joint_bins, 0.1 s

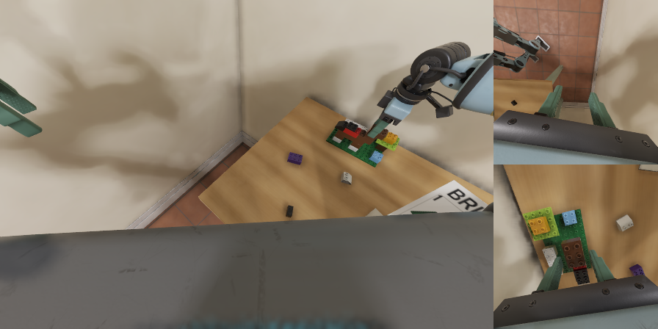R joints 123 61 -110 85 -85 75 -26, 538 -438 123, 0 1 -100, -75 66 0, 51. L joints 151 68 -99 118 -68 103 -3, 400 333 352, 1 0 -100, 82 57 1, 51. Torso joints 404. Base. Head -3 60. Camera 181 -3 551, 50 -3 -87, -5 -100 0

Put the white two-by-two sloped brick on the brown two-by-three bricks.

133 131 131 133 129 135 131 117 122 124 127 129 124 121 128 117 128 128 128 128 128 128
